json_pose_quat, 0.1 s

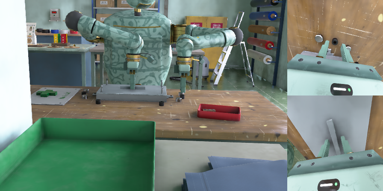R 429 2 51, 0 -1 -100, 100 0 0, 37. L 449 239 47, 0 0 -100, 100 0 0, 39. Base. Camera 1954 113 377, -97 -4 -24, -4 100 2
{"right": {"position": [0.429, 0.002, 0.051], "rotation": [0.003, 0.707, 0.707, -0.005], "gripper": 0.037}, "left": {"position": [0.449, 0.239, 0.047], "rotation": [0.000, -0.706, -0.708, -0.001], "gripper": 0.039}, "base": [0.000, 0.000, 0.000]}

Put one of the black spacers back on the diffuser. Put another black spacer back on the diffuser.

{"right": {"position": [0.429, 0.002, 0.065]}}
